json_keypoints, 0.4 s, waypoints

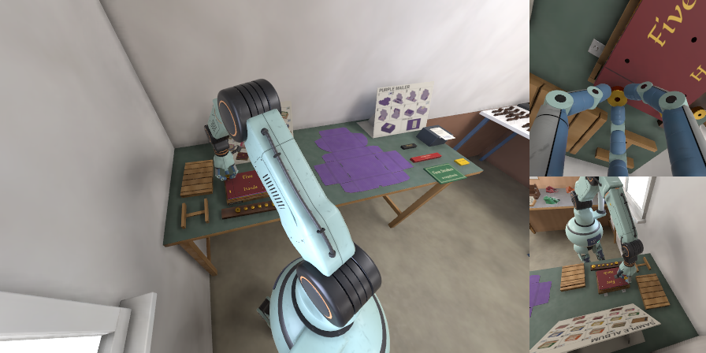R 558 -97 80, -1 0 -100, -88 47 1, 19, tips 0 -18 146, 15 8 146, -15 9 146. Base. Head -43 50. Camera 27 157 731, 47 -45 -76, -69 -73 0
{"arm": {"points": [558.3, -96.9, 200.2, 574.8, -105.6, 80.0, 540.6, -87.6, 80.3], "thumb": [0.0, -17.5, 145.8], "index": [14.7, 8.4, 145.9], "middle": [-15.1, 8.9, 145.8]}, "base": [0.0, 0.0, 0.000], "head": [-0.757, 0.865]}

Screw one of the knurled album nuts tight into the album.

{"arm": {"points": [558.1, -95.6, 189.9, 568.0, -100.9, 69.9, 546.8, -89.8, 70.0], "thumb": [0.0, -5.7, 140.7], "index": [-1.2, -0.2, 137.0], "middle": [-0.1, 0.4, 137.9]}, "base": [-0.1, 0.0, 0.000], "head": [-0.755, 0.865]}
